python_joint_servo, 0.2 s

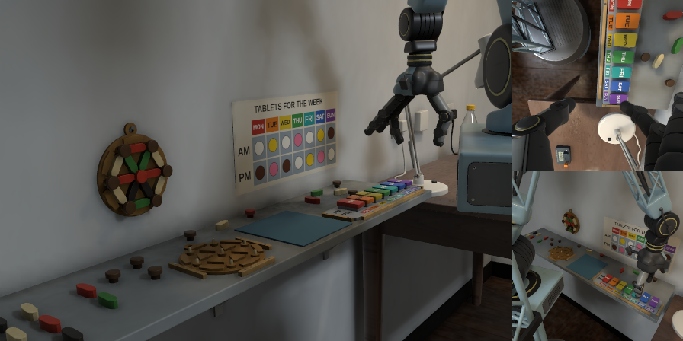R joints 69 17 6 129 -4 34 -40, 274 -425 158, -1 1 -100, 94 -34 -1, 79, tips 0 -52 176, 30 125 157, 0 50 178, -30 125 157. Torso joints 490. Camera 172 947 340, 37 -91 -19, -93 -36 -4
arm.servo_j([1.204, 0.298, 0.113, 2.258, -0.063, 0.596, -0.696])
arm.gripper.move(0.079)
arm.move_thumb(0.000, -0.052, 0.176)
arm.move_index(0.030, 0.125, 0.157)
arm.move_middle(0.000, 0.050, 0.178)
arm.move_ring(-0.030, 0.125, 0.157)
torso.move(0.490)

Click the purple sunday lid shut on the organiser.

finish()
